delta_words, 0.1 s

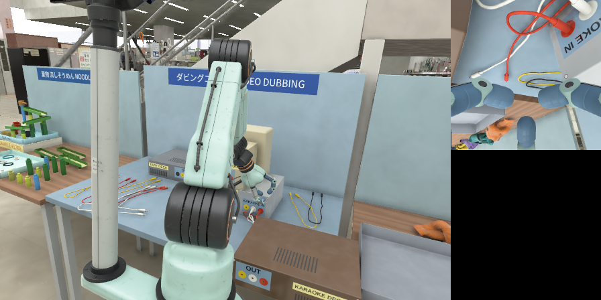R 173 471 946, 53 83 16, 30 -36 88, 26, tips 0 -21 133, 18 11 133, -18 11 133. Base. Camera 622, 1 29 96, 100 -4 0

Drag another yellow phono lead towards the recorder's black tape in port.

R right 57 down 7 near 6 tipnear 5 cw 10 tipleft 4 close 1t500500500i500500500m500500500 B500500500
